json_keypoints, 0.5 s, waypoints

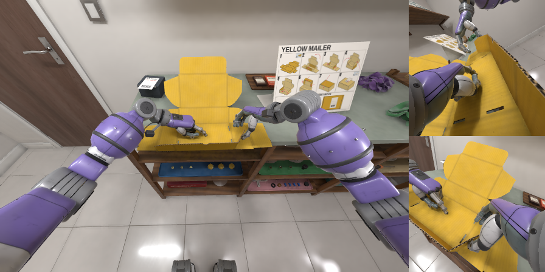R 522 -139 921, -8 33 -94, 97 25 0, 52, tips 14 12 124, 21 79 126, 4 79 125, -13 80 122. L 541 56 855, 5 -23 -97, -21 95 -24, 0, tips 32 -78 95, 29 -109 121, 5 -40 64, -10 -38 59. Base. Head 0 50. Camera 160 -1 1316, 64 0 -77, 0 -100 0
{"right": {"points": [532.1, -179.1, 1033.7, 487.3, -148.0, 920.9, 557.0, -130.4, 921.0], "thumb": [13.6, 12.3, 124.3], "index": [20.9, 79.0, 125.5], "middle": [4.4, 79.4, 125.3], "ring": [-12.6, 80.2, 121.5]}, "left": {"points": [535.3, 84.6, 971.2, 539.3, 65.9, 852.3, 543.6, 47.0, 857.1], "thumb": [32.3, -77.7, 94.7], "index": [28.7, -109.5, 121.4], "middle": [5.3, -40.4, 64.2], "ring": [-10.2, -37.5, 59.0]}, "base": [0.0, 0.0, 0.000], "head": [0.000, 0.874]}

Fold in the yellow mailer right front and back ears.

{"right": {"points": [534.6, -127.6, 1036.3, 492.1, -96.0, 923.4, 558.1, -79.5, 923.6], "thumb": [16.3, 15.8, 124.3], "index": [20.9, 79.2, 125.5], "middle": [4.4, 79.3, 125.3], "ring": [-12.6, 80.9, 121.5]}, "left": {"points": [533.8, 84.1, 963.5, 537.1, 68.8, 844.1, 541.3, 49.7, 848.4], "thumb": [32.9, -77.9, 94.8], "index": [28.8, -91.7, 126.1], "middle": [5.3, -40.4, 64.1], "ring": [-10.1, -37.6, 58.9]}, "base": [-0.5, -0.5, 0.001]}
